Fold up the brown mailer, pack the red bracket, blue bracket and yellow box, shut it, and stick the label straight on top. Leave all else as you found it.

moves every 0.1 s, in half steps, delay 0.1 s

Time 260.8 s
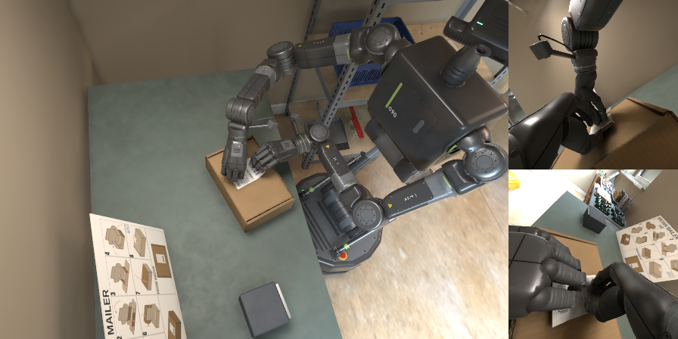C562 R508768381500600502493502400014t515532624i521561625m504561625r487562622l472564609e542730472 L522765389434568469562573528019t515472624i521438625m503438625r488439621l472437610e608751341

hold
Lt500498500
hold
L503498500t500497500
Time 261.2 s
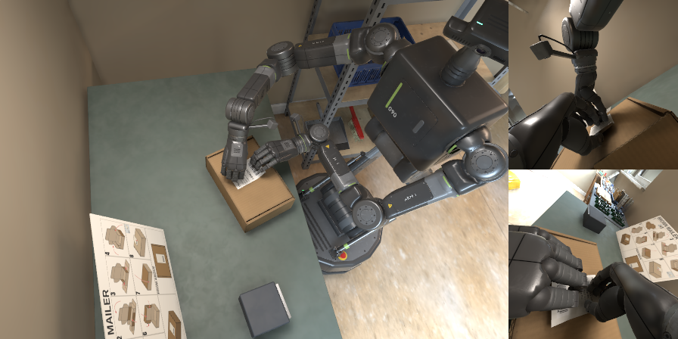C562 R507768381500600502493502400014t515532624i521561625m504561625r487562622l472564609e542730472 L522764389434568469562573528021t515473624i521438625m504438625r488437621l472435610e608751341

L504498501
L508498503t500498501
L511496505
Ri500506502m499501501 L512496507t500498500
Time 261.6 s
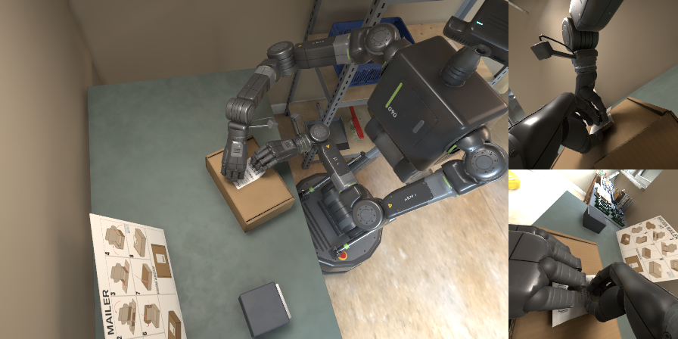C562 R507768381500600502493502400014t515532624i521561625m504561625r487562622l472564609e542730472 L522765389434568469562573528018t515471624i521438625m504437625r488437621l472435610e608751341

R501498498500500500500 L500498497
hold
hold
hold
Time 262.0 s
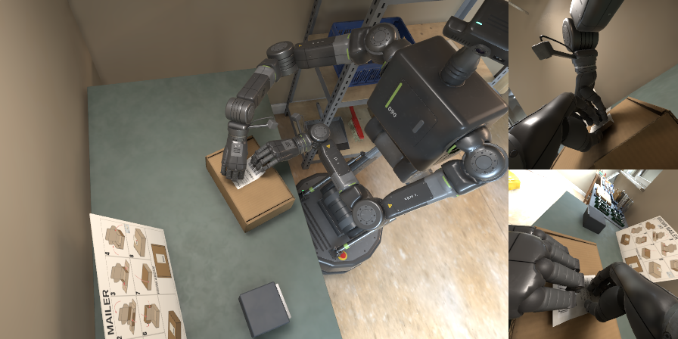C562 R507768381500600502493502400016t515532624i521564626m503562626r487562622l472564609e542730472 L522764389434568469562573528016t515469625i521438625m504437625r488437621l472435610e608751341

Ri500502500m501500499
hold
R503502500
R502506501i500501500
R502508501 L502498501
R502508501i500501500 L506498502
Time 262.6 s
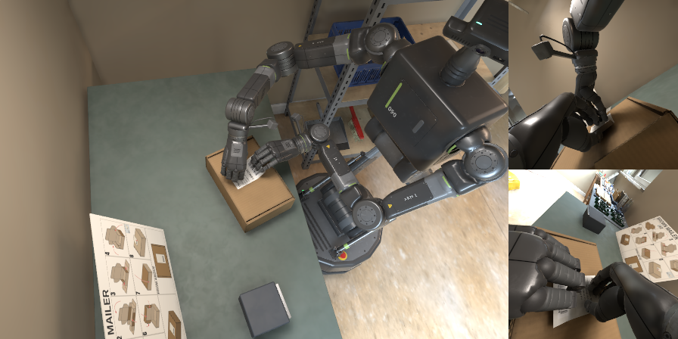C562 R507768381500600501493501400015t515532624i521563626m504562625r487562622l472564609e542730472 L522764389434568469562573528016t515469625i521438625m504437625r488437621l472435610e608751341

Ri500500501 L508498503
L509498504
L509498504
L509498504
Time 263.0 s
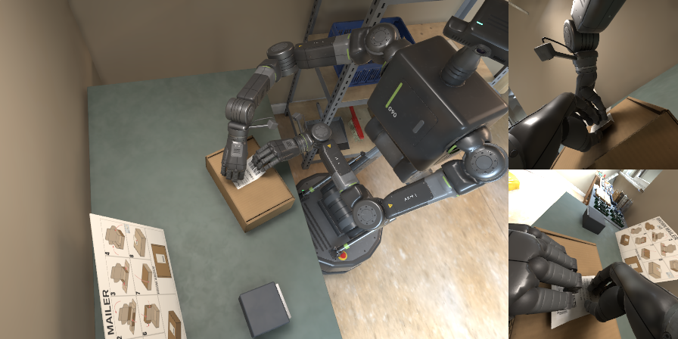C562 R507768381500600501493501400015t515532624i521562626m504562625r487562622l472564609e542730472 L523764390434568469562573528016t515469625i521438625m504437625r488437621l472435610e609751342

Ri500501500 L508498503
hold
hold
Ri500499500
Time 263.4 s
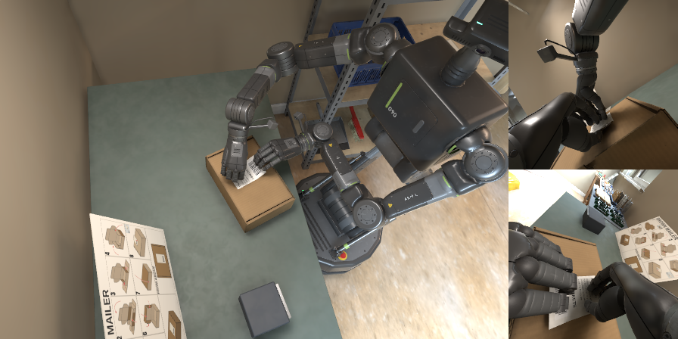C562 R507768381500600501493501400015t515532624i521562626m504562625r487562622l472564609e542730472 L524764391434568469562573528016t515469625i521438625m504437625r488437621l472435610e609752342

hold
hold
L503498500
L504498501
L512498507
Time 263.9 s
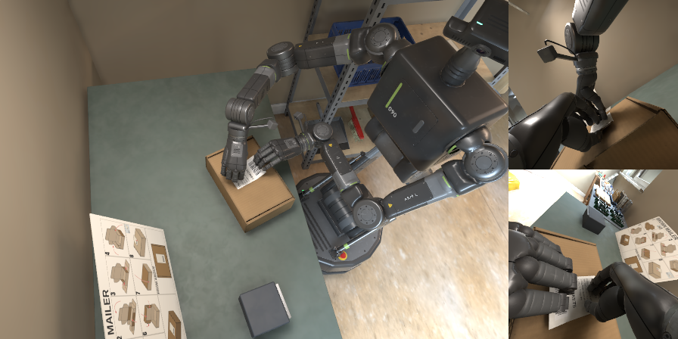C562 R507768381500600501493501400015t515532624i521562626m504562625r487562622l472564609e542730472 L525764391434568469562573528016t515469625i521438625m504437625r488437621l472435610e609752342

L520496510
L525494511
L526492509
Ri500499499 L526490509
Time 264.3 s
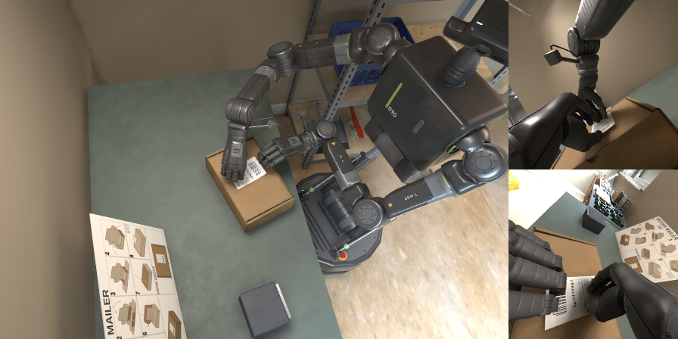C562 R507768381500600501493501400015t515532624i521562626m504562625r487562622l472564609e542730472 L528764393434568469562573528016t515469625i521438625m504437625r488437621l472435610e610753343

L522490507
hold
Ri500498500 L506496499
hold
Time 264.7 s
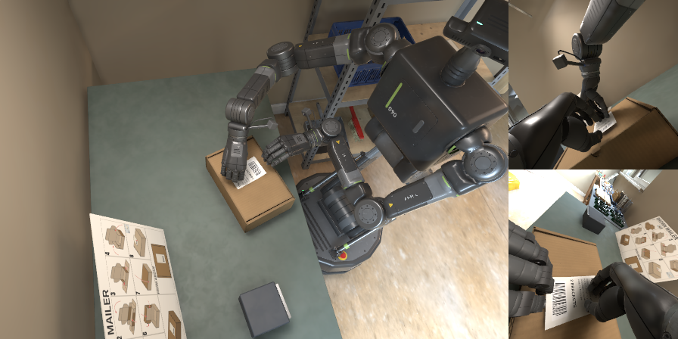C562 R507768381500600501493501400015t515532624i521562625m504562625r487562622l472564609e542730472 L531762394434568469562573528016t515469625i521438625m504437625r488437621l472435610e611754343

Rm500500501
hold
Ri500498500
hold
L500498500
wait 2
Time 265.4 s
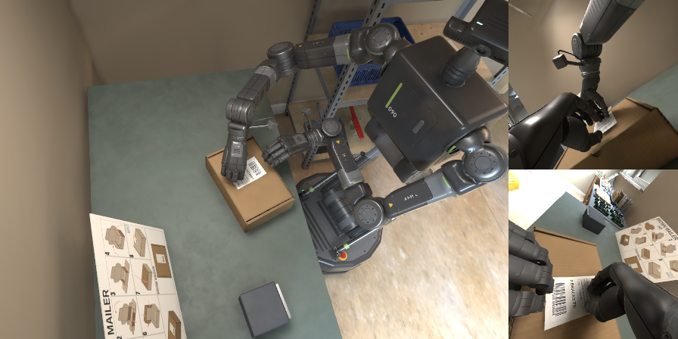C562 R507768381500600501493501400015t515532624i521562626m504561625r487562622l472564609e542730472 L531762394434568469562573528016t515469625i521438625m504437625r488437621l472435610e611754343

hold
Ri499498499m499500500 L519500487501496498500t500503500i500497500m500497500r500497500l500497500e503502490
L538502476504494495500e516508482
L551506468505492494500e533522482
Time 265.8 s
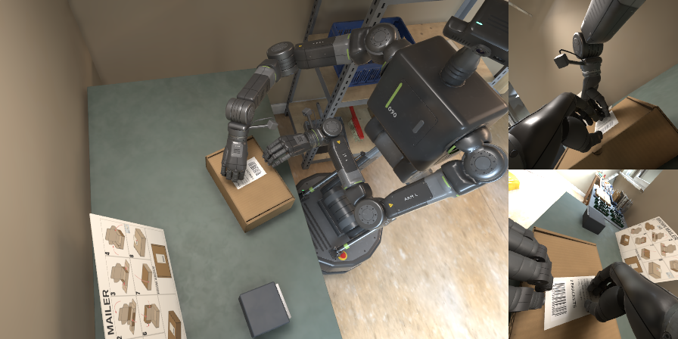C562 R507768381500600501493501400014t515532624i521561625m504561625r487562622l472564609e542730472 L533763393435569469562573530019t515470625i521436625m504436625r488435621l472434610e611754343

Ri500499500 L545512469505492494500e547530490
L531532475502492497500
Ri501500501 L509544484501496498500
Rm501500501 L499542492
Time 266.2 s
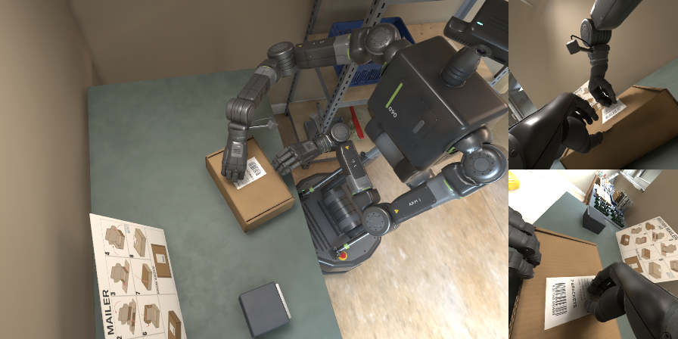C562 R508768381500600501493501400014t515532624i520560625m503561625r487562622l472564609e542730472 L541767388438572467563570535022t515472625i521435625m504435625r488434621l472432610e619758340

Ri501501501 L495528494
L495518496
R505508504i500501500 L495516496
R523508509i500502500
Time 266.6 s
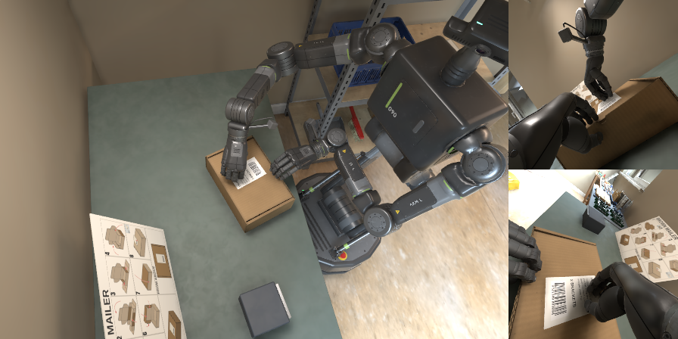C562 R507768381500600501493501400014t515532624i521560626m504561625r487562622l472564609e542730472 L540772387439572467563570535022t515472625i521435625m504434625r488434621l472432610e621760340

R543508516m500501500
R553508522
R555508523504500498500 Lm499502501
R555508523
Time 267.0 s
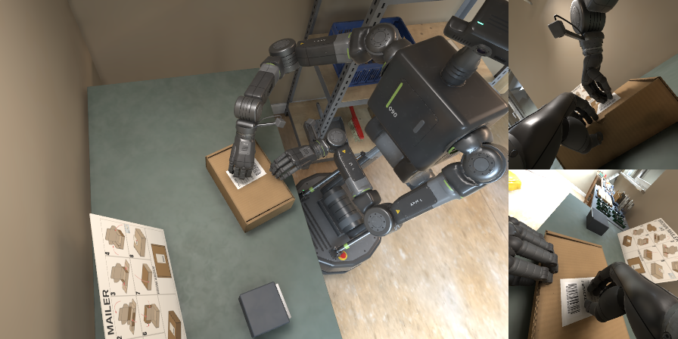C562 R514768384500600501493501400014t515532624i521560625m504561625r487562622l472564609e544731476 L540773387438571467562570535023t515472625i521434625m504433625r488434621l472432610e621760340

R555508523506498499500 Lm500503501
R542506531i500502501 L499508494
R524508538i500502500
R495506541 Lm500503500
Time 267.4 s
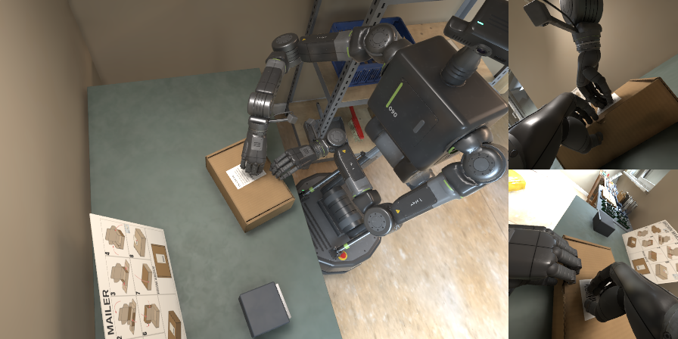C562 R523768389499600503494503400015t515532624i521562626m504562625r487562622l472564609e546731483 L540772387438571467562570534023t515472624i521434625m504433626r488434621l472432610e621760340

R472506534
R456506512 Lm500504500
R450504491i500499500
R447504474 Lm500505499
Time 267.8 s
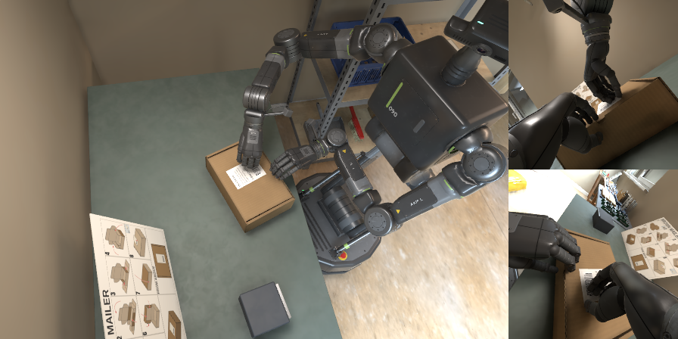C562 R518768394500600503494503400014t515532624i521561625m504561625r487562622l472564609e547729487 L540772387438571467562570534023t515472624i521434625m504433626r488434621l472432610e621760340

R445504470i500501501
R449504468m499502501
R448504469i500503501 Lm500506498
R450504471i500505502
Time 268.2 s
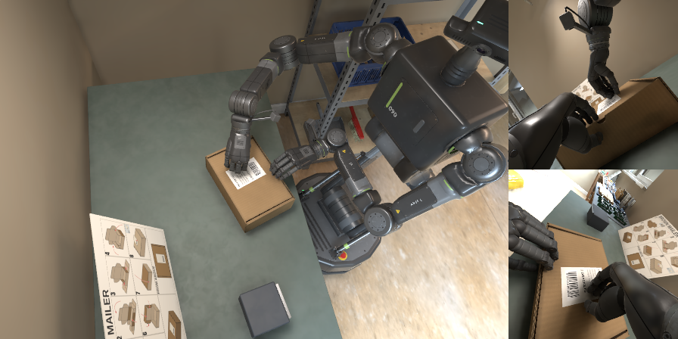C562 R510768389500600503494503400012t515532624i521558624m504560624r487562622l472564609e544730479 L540772387438571467562570534023t515472624i521434625m504433626r488434621l472432610e621760340

R451504472m500503502 Lm500507498
R468504479i500506502m500503502
Rm500503502
R495506496i500506502 Lm501508498
